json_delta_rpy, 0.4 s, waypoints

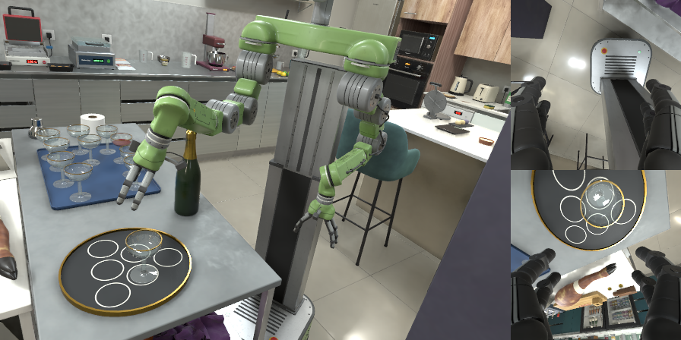R 676 -177 275, 19 -29 -94, 85 53 0, 106, tips 19 -61 147, 18 60 147, -18 60 147, -18 -60 147. L 133 188 5, 0 0 -100, 0 -100 0, 126, tips 18 74 147, 18 -74 147, -18 -74 147, -18 74 147. Base. Camera 1249 435 744, -82 -40 -42, -49 86 14

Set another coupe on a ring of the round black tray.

{"right": {"position": {"x": -10.7, "y": -106.5, "z": 73.5}, "rotation": {"roll": -1.4, "pitch": -0.2, "yaw": -2.6}, "thumb": {"thumb_x": 0.0, "thumb_y": -0.2, "thumb_z": -0.1}, "index": {"index_x": 0.0, "index_y": 0.3, "index_z": -0.1}, "middle": {"middle_x": 0.0, "middle_y": 0.3, "middle_z": -0.1}, "ring": {"ring_x": 0.0, "ring_y": -0.3, "ring_z": -0.1}}, "left": {"position": {"x": -0.4, "y": -0.2, "z": -0.2}, "rotation": {"roll": 0.1, "pitch": 0.1, "yaw": 0.0}}, "base": {"forward": 0.0, "left": -0.1, "turn_left": 0.0}}
